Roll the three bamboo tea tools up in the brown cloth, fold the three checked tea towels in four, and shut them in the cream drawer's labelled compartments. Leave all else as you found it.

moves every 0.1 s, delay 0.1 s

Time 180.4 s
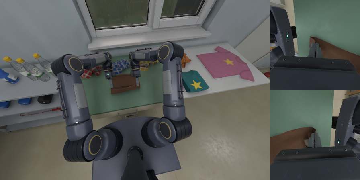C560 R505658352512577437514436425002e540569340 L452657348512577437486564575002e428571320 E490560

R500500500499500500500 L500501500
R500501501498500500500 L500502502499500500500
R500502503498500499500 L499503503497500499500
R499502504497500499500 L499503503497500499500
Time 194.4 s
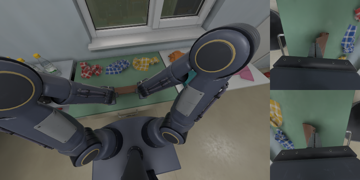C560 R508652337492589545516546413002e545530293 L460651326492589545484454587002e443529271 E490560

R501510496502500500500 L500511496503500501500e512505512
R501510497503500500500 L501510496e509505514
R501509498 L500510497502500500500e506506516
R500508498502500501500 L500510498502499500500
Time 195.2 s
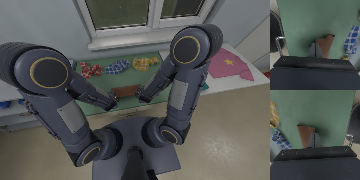C560 R508661336490586550516551415002e537535304 L460661325491586550484449585002e450534284 E490560

R500506500502500500500 L500506500502500501500
R500504500501501500510 L500504500502500500510
R500501499501500500506 L500501500501500500506
R500499500501500500515 L499500500500500500515
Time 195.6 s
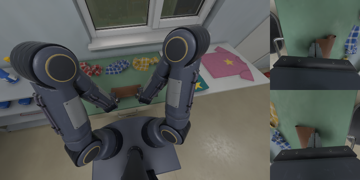C560 R508663336491585552516553416002e534538308 L460663325490585552485447583002e451537290 E490560

R501499499 L500499499
R500499499
hold
L500499499
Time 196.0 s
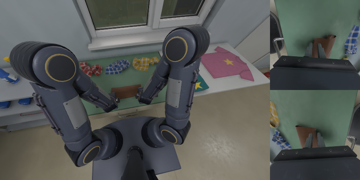C560 R508663336491585552516553417017e534538308 L460663325490585552484447583017e450537290 E490560

hold
R500499499500500500507 L500499499500500500507
hold
R500498499 L500498499
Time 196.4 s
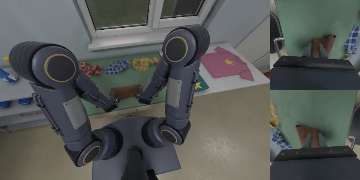C560 R508663336491585552516553417024e534538308 L460663325490585552484447584024e450537289 E490560

R501498497499500500500 L500498497499500500500
R501497495497500500500 L501497495497500500504
R502496493495500499500 L501496493495500499500
R502496492494500498504 L501495492493500499500
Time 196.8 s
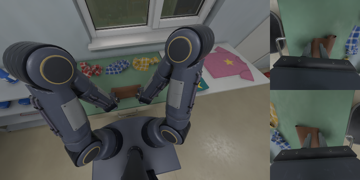C560 R509662335491586550516550415024e535536307 L460662324490586549484450585028e450535287 E490560

R503495491492500498500 L500495490492500499500
R502494492491500498500 L501494492492500499500
R502494493492500498500 L501494494492500499500
R500494496492500499511e500494483 L502494496493500498500
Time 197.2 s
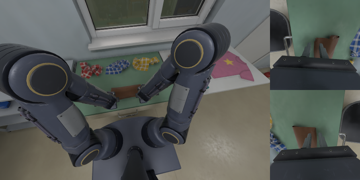C560 R510660332494592539517540410027e536532299 L460660321492592539483461590028e452532279 E490560

R500492500493501499500e510496491 L500494499494500498500e481497495
R499489500492500499508e522498499 L496493499493499498504e467499500
R502488499491500499500e531500504 L490492500493498498500e461500500
R503486499490500499509 L485491500493498499500e461501497
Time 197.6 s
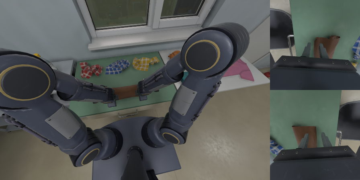C560 R510656332495596528517529406043e541530294 L459657320495595529481470594028e446530275 E490560

R504485500490499498500 L481490501494497499500
R503485500491499498508 L479489501494496498504
R502488501493500499500 L476489502494496498500
R501490502494500499506 L473488502493495498500
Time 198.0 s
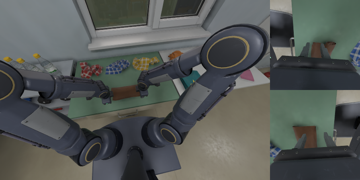C560 R511650332497599515518515403060e553531296 L451653321496598520476480595036e431531272 E490560

R501491504495500499500 L471488503493495498500
R500493506495500499505 L472489503494495499500
R498495509496500499500 L471489503495495499500
R498496512497500499505 L471489503495495499500
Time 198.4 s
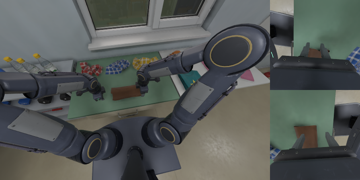C560 R511647335499600507518507402071e555532297 L439648323498599510468490594036e422532268 E490560

R498495515497500500500 L473490503496495499500
R497496516497500500504 L475490503496495499500
R497497516497500499500 L478491502496495499500
R498497514498500499505 L482493502497496499500
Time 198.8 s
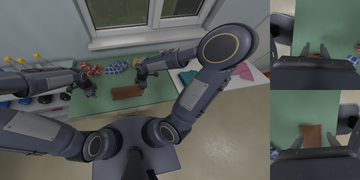C560 R510645341499600502518502402080e554533301 L427643324499600503461497592036e419532265 E490560

R499497512499500500500 L486495501498497500500
R499498508499500500500 L490496500498498500500
L495497500
R500499501 L498499500
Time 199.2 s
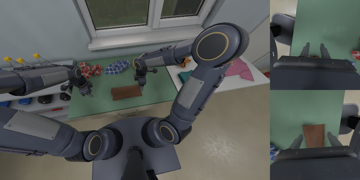C560 R509644346500600500518500402085e553535305 L422642325500600500457500590036e418532265 E490560

hold
hold
R493502500
R485504501500500500497
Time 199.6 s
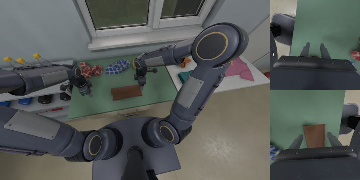C560 R509644346500600500518500402085e553535305 L421642325500600500457500590036e418533265 E490560

R476506502
R471507503
R467509503
R466509503501500500497
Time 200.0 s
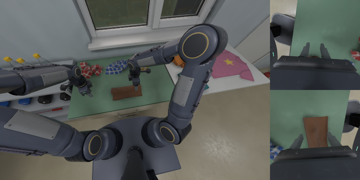C560 R498647347501600500518500402082e546537310 L421642325500600500457500590036e418533265 E490560

R467510503
R472510503500500501497
R477511502
R483510501500500500497
